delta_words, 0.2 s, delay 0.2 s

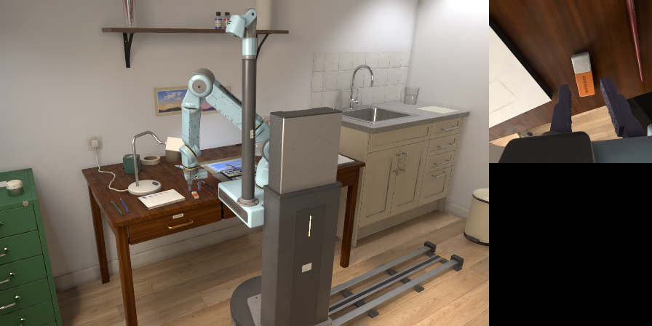R -247 686 1613, -3 99 13, 95 -1 32, 34. Base. Camera 731, 0 33 94, 100 -1 0

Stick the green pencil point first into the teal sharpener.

R left 51 up 28 near 48 tipnear 2 ccw 4 tipright 1 close 3 B500500500
